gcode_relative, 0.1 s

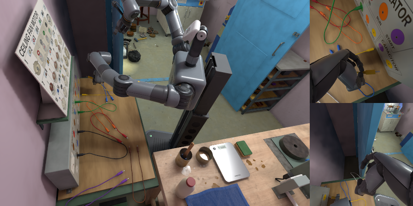R 514 -181 414, 49 19 -85, -9 -96 -26, 18, tips 18 22 108, 26 71 109, 6 44 75, -13 40 67. L 646 -71 101, 54 -46 -71, 28 -69 66, 0, tips 16 -36 108, 24 -49 109, 6 -45 63, -14 -43 56. Base. Camera 258 825 951, -5 -67 -74, -98 -9 16

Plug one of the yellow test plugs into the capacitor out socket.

T1 G91 G1 X0.0 Y0.0 Z0.0 A0.0 B0.0 C0.0 S18.5
T2 G91 G1 X-1.0 Y-5.9 Z-2.5 A-5.0 B-1.0 C3.2 S0.0
T2 M100 (thumb) -0.1 2.9 1.0
T2 M100 (index) 1.0 -3.0 2.0
